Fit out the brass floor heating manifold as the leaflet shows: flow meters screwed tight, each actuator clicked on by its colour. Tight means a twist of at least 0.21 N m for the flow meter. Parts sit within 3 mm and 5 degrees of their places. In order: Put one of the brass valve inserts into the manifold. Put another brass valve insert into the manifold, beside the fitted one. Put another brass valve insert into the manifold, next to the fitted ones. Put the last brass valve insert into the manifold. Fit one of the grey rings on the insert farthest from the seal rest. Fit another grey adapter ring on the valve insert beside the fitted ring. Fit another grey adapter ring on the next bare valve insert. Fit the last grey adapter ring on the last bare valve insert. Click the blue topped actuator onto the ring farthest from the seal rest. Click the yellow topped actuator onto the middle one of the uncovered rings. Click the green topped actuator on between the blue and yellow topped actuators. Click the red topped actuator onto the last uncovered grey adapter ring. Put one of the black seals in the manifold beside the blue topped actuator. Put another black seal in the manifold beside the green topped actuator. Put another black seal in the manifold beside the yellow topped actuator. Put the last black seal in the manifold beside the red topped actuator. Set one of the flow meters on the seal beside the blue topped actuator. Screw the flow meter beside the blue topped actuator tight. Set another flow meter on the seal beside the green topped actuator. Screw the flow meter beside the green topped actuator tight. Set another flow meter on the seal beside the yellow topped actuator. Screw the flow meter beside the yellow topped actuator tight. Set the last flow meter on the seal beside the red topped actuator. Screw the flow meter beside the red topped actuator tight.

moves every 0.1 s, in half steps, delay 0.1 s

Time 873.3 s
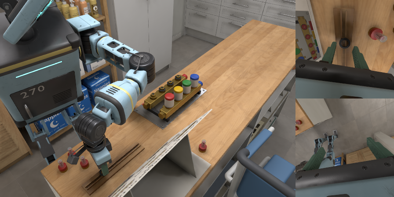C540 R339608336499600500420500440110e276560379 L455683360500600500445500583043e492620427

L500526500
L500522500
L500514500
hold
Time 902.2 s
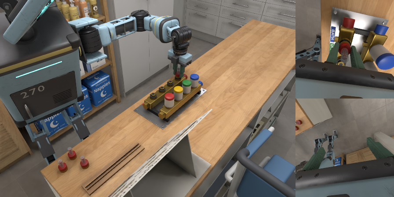C540 R339608336499600500420500440110e276560379 L534670487500600500555500416030e486621546

L500500500500612500500
L500500500498612500500
L500500500500610502500
L500500500500610502500e500502502
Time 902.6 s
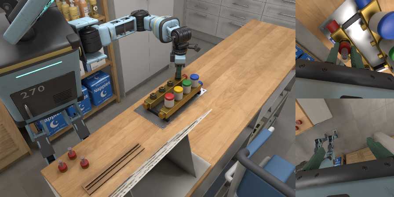C540 R339608336499600500420500440110e276560379 L534670487500600501475501403030e486620546

L500500500498612500500
L500500500498612500500
L500500500498610500500e500502500
L500500502500610502500
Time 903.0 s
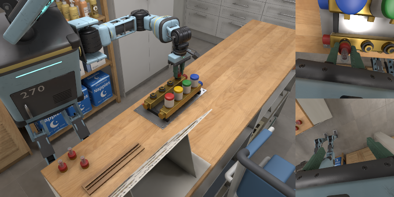C540 R339608336499600501420500440110e276561379 L534670487500600500407500463030e486621546

L500500502500612502500
L500500502500612502500e500502502
L500500502500612502500
L500500502500610502500
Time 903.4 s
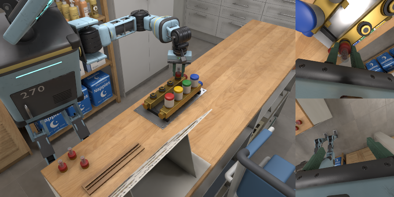C540 R339608336499600500420500440110e276560379 L534670487500600500406500534030e486621546

L500500502500610502500e500504502
L500500502500612500500
L500500502500612500500
L500500502500610500500e502498498
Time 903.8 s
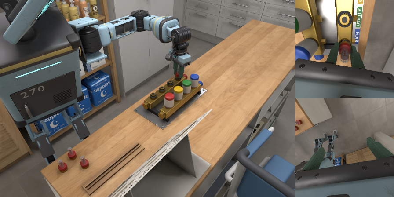C540 R339608336499600500420500440110e276560379 L534670487500600500462500593030e486621547

L502500500500610500500
L502500500500612500500
L502500500500612500500e502504500
L502500500500604500500
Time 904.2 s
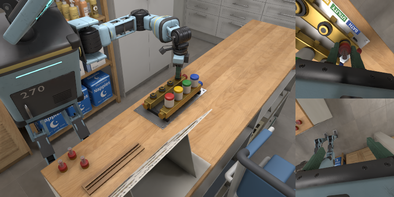C540 R339608336499600500420500440110e276560379 L534670487500600500543500590030e486621546

L502500500500564500500
L500500500500524500500
hold
hold
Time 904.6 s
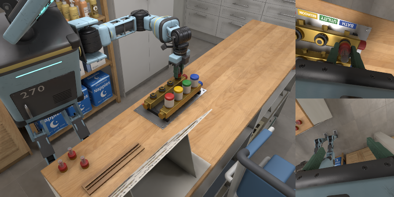C540 R339608336499600500420500440110e276560379 L534670487500600500567500574030e486621546

L500500500500500500510
hold
hold
hold
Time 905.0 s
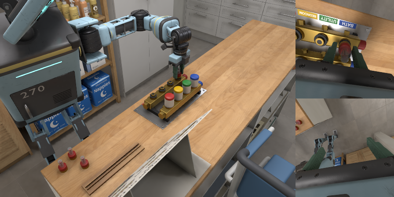C540 R339608336499600500420500440110e276560379 L534670487500600500567500574040e486621546

L500500500500492500500
L500500500500454500500
L500500500500412500500e500500500
L500500500500394500500
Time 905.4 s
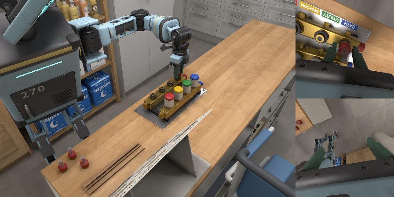C540 R339608336499600500420500440110e276560379 L534670487500600500529500596040e486620546

L500500500500390500500e500506502
L500500500500390500500
L502500500500390500500
L500500500502390500500e500504502
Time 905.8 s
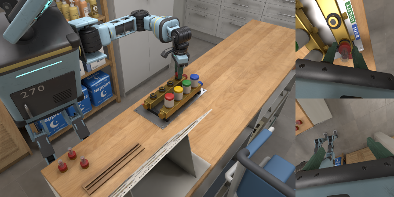C540 R339608336499600500420500440110e276560379 L534670487500600500459500591040e486620546

L500498500500390500500
L500500500500392500500
L500500500500390500500
L500500498500390500500e500506502
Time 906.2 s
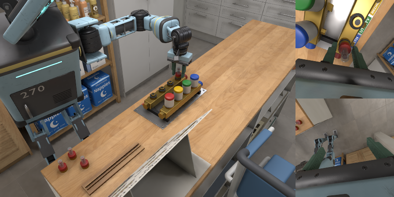C540 R339608336499600500420500440110e276560379 L534670487500600500405500532040e486620546

L500500500500390500500
L500500500502390500500
L500500500502390500500e500500502
L500500500500392500500
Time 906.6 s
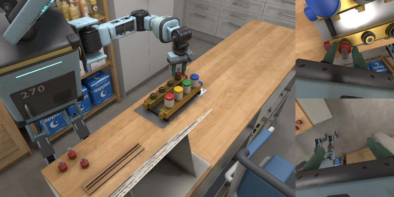C540 R339608336499600500420500440110e276560379 L534670487500600500418500443040e486621546

L500500500500392500500
L500500500500390500500e500504502
L500500500502390498500
L500500500502390500500
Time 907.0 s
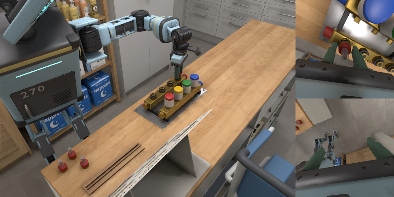C540 R339608336499600500420500440110e276560379 L534670487500600500475500403040e486621546

L500500500500390500500e500504502
L500500500500390500500
L500500500500390500500
L500500500500390500500e500502502
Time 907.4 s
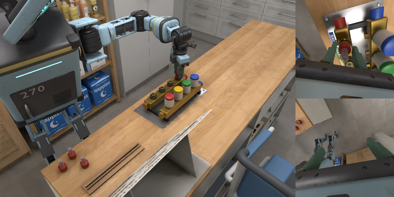C540 R339608336499600500420500440110e276560379 L534670487500600500563500422040e486621546

L500500500500390500500
L500500500502390500500
L500500500502390500500e504502498
L500500500500392500500
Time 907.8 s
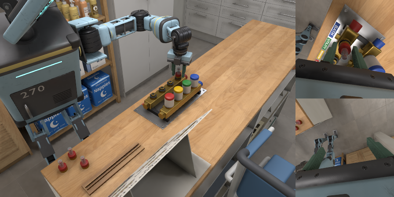C540 R339608336499600500420500440110e276560379 L534670487500600500598500483040e486621546

L500500500500398500500
L500500500500436500500
L500500500500476500500
hold
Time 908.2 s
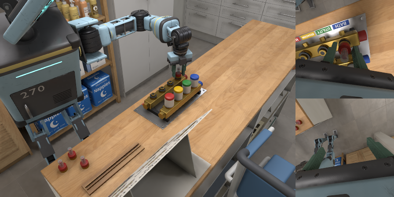C540 R339608336499600500420500440110e276560379 L534670487500600500595500531040e486621546

L500500500500500500460
hold
hold
hold
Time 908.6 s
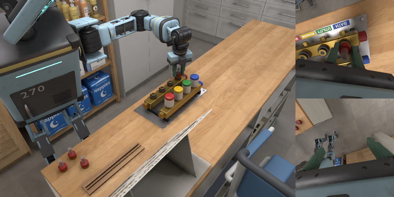C540 R339608336499600500420500440110e276560379 L534670487500600500595500531030e486621546

L500500500500508500500
L500500500500546500500e500506502
L500500500500588500500
L500500500500606500500
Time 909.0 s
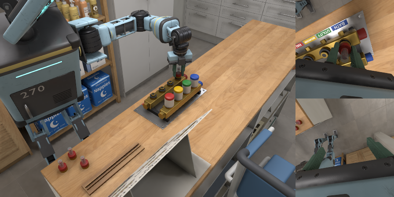C540 R339608336499600500420500440110e276560379 L534670487500600500600500498030e486621546

L500500500500610500500e502504500
L500500500498610500500
L500500500498610500500
L500500500500610500500
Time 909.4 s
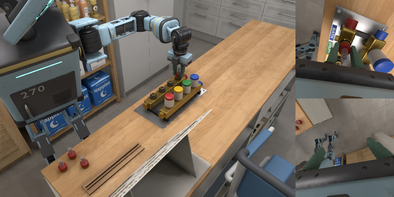C540 R339608336499600500420500440110e276560379 L534670487500600500567500426030e486621546

L500500500500610500500e502504500
L500500500500610500500
L500500500500610500500
L500500500500610500500e500502502
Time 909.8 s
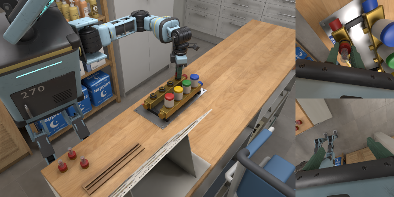C540 R339608336499600500420500440110e276560379 L534670487500600500491500400030e486621546

L500500500500610500500
L500500500500610500500
L500500500500610502500e502502500
L500500500500610502500
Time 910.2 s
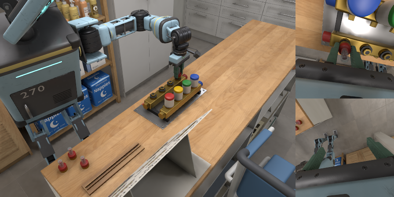C540 R339608336499600500420500440110e276560379 L534670487500600501421501439030e486621546

L500500502498610502500
L500500502498610502500
L500500502500610502500e500504502
L500500502500608502500
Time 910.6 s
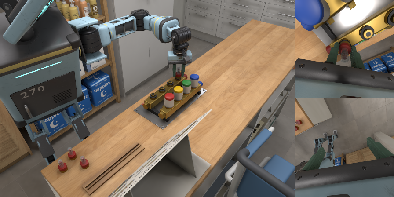C540 R339608336499600500420500440110e276560379 L534670487500600500401500517030e486621546

L500500502500608502500
L500500502500610500500e502498498
L500500500500610500500
L500500500500610500500e502500498
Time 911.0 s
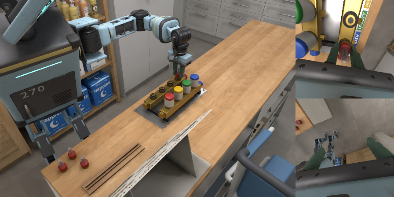C540 R339608336499600500420500440110e276560379 L534670487500600500444500583030e486621546

L500500500500610500500
L500500500500610500500e500504502
L500500500500610500500
L500500500500610500500
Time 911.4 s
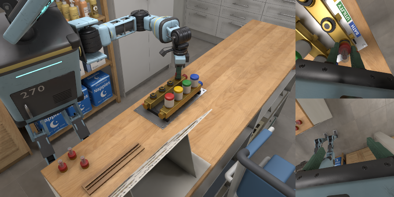C540 R339608336499600500420500440110e276560379 L534670487500600500533500594030e486621546

L500500500500602500500e500500500
L500500500500564500500
L500500500500524500500
hold
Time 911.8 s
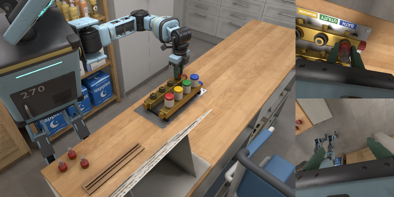C540 R339608336499600500420500440110e276561379 L534670487500600500566500575030e486621546

hold
L500500500500500500510
hold
hold
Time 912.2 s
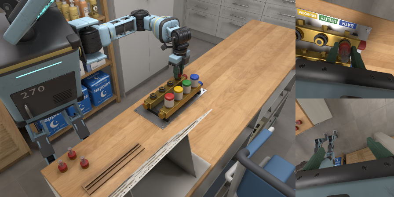C540 R339608336499600500420500440110e276561379 L534670487500600500567500574040e486621546

hold
L500500500500492500500
L500500500500454500500
L500500500500414500500e500504502
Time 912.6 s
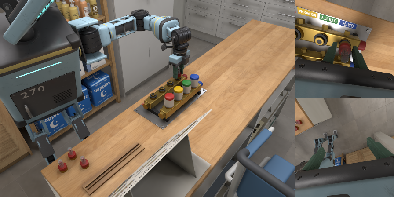C540 R339608336499600500420500440110e276561379 L534670487500600500548500588040e486620546

L500500500500396500500
L502500500500392500500
L500500500500392500500e502502498
L500498500500392500500
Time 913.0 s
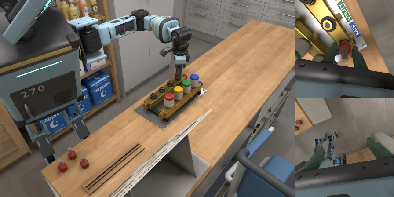C540 R339608336499600500420500440110e276560379 L534670487500600500480500598040e486621546

L500500500500390500500
L500500500500390500500e500504502
L500500500500392500500
L500500500500392500500
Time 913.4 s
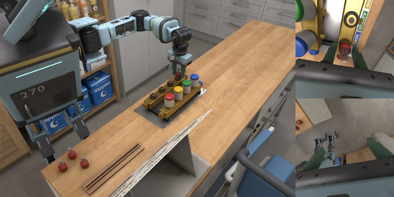C540 R339608336499600500420500440110e276560379 L534670487500600500415500552040e486621546

L500502500500392500500e500498500
L500500500500392500500
L500500500500392500500e500506502
L500500500502390500500
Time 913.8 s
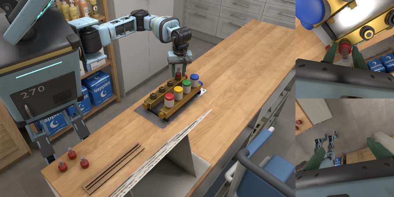C540 R339608336499600500420500440110e276560379 L534670487500600500403500474040e486621546

L500500500502390500500
L500500500500392500500e500500500
L500498500500392498500
L500500500500398500500e500506502
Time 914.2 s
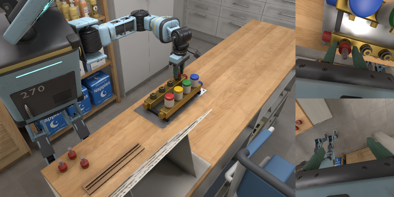C540 R339608336499600500420500440110e276561379 L534670487500600500462500408040e486621546

L500500500500436500500
hold
hold
L500500500500500500460
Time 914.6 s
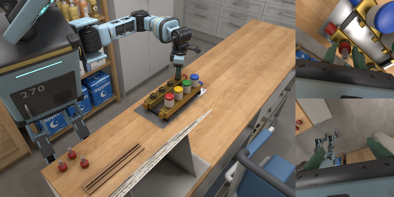C540 R339608336499600500420500440110e276560379 L534670487500600500479500402039e486621546

hold
hold
hold
L500500500500508500500
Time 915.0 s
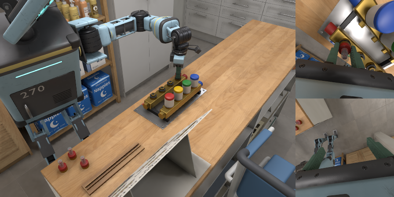C540 R339608336499600500420500440110e276560379 L534670487500600500480500402030e486621546

L500500500500546500500
L500500500500586500500
L500500500500606500500e500504502
L500500502500610500500
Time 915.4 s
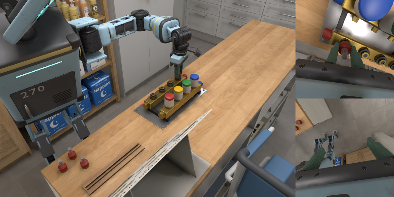C540 R339608336499600500420500440110e276560379 L534670487500600500425500434030e486621546

L500500502500610500500
L500500502500608500500e500502502
L500500502500608500500
L500500502500610500500
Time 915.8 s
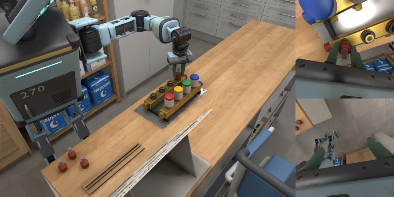C540 R339608336499600500420500440110e276560379 L534670487500600500400500508031e486621546

L500500500500612500500
L500500498500604500500e502504500
L500500498500568502500
hold
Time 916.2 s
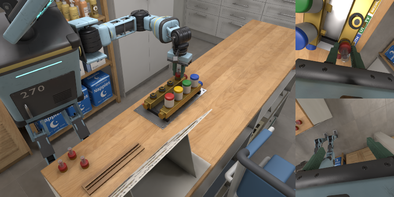C540 R339608336499600500420500440110e276560379 L534670487500600500421500562030e486621546

hold
hold
L500500500500502500510
hold
hold
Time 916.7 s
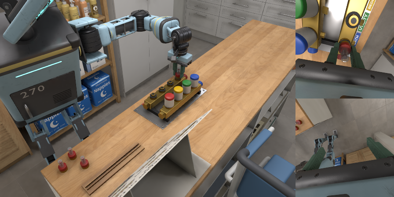C540 R339608336499600500420500440110e276560379 L534670487500600500423500563040e486621546

hold
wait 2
L496480496500496500500
L488460488500494500500
L469460464500490500500
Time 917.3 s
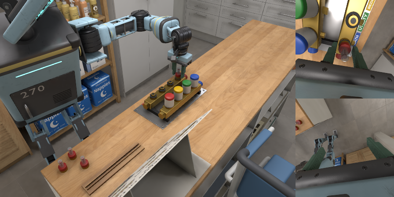C540 R339608336499600500420500440110e276560379 L533666486500600500421500562040e487621546

L451474439500488500500
L437486425500488500500
L433494421500486500500
L431500419500486500500
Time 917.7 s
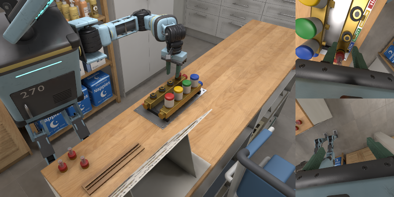C540 R339608336499600500420500440110e276560379 L520662471500600500416500554040e492619541

L431504419500486500500
L431506419500486500500
L431506419500486502500
L431506419498486502500
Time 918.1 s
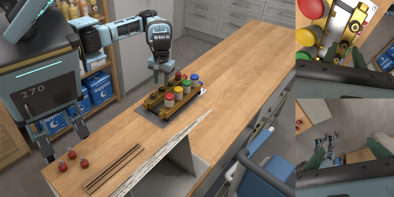C540 R339608336499600500420500440110e276560379 L507663455501600501411500546040e501616529

L431506419498486500500
L431506421500486500500e543482413
L431506419500486500500
L433504419500486500500
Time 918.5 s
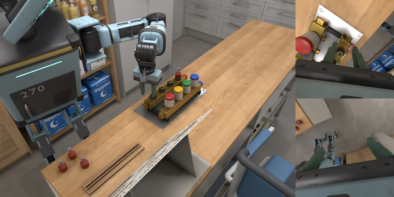C540 R339608336499600500420500440110e276561379 L492664438500600501407500536040e510613509

L431506419498486502500
L433506421498486500500
L431506419500486500500e508484382
L431506419500486500500e498486380
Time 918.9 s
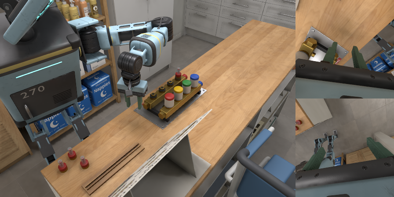C540 R339608336499600500420500440110e276560379 L478666420500600500404500527040e514610484

L431506419498486500500e490492386
L431508421498486500500e482494390
L431506421500486500500e472496388
L431506419500486500500e466494393
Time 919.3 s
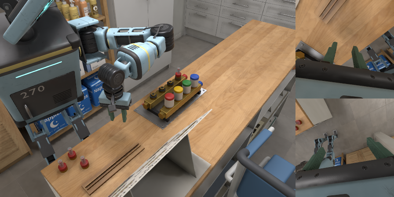C540 R339608336499600500420500440110e276560379 L461667400500600501401500515040e510608459

L431506419498486500500
L433506419498486500500
L433508421500486500500
L433510421498488500500
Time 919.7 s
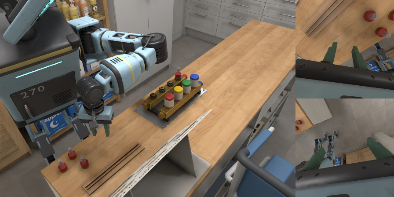C540 R339608336499600500420500440110e276560379 L448668385500600501400500505040e499608437

L435514425498488500500
L453520445498490500500
L473522466498492500500
L488514484
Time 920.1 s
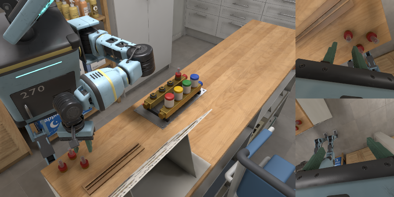C540 R339608336499600500420500440110e276560379 L436672371500600500400500497040e489611424

L494508494
hold
hold
hold
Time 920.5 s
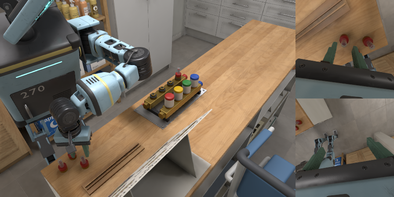C540 R339608336499600500420500440110e276560379 L435674370500600500400500496040e489612424

L502522500500498500500e500504500
L504546500500496500500
L502558500
L502556502
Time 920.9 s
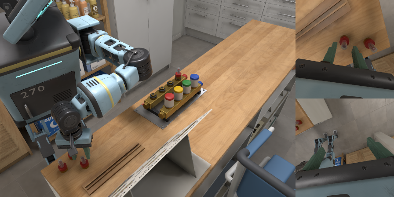C540 R339608336499600500420500440110e276560379 L435682370500600500400500494040e488615423

L500544500
L500532500
L500516500
L500506500
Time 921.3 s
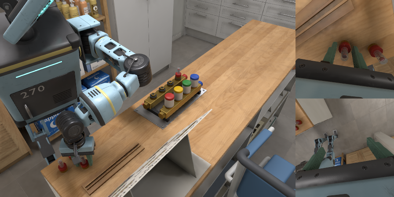C540 R339608336499600500420500440110e276560379 L435689370500600500400500494040e488619423

hold
L500500500500500500460
hold
hold
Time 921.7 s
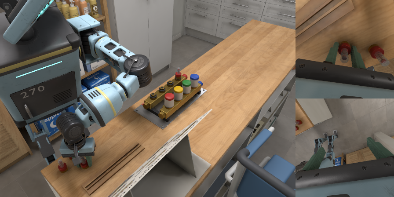C540 R339608336499600500420500440110e276560379 L435689370500600500400500494030e488619423

hold
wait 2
L516484518500488500500
L531468538500474500500
L545464555500466500500
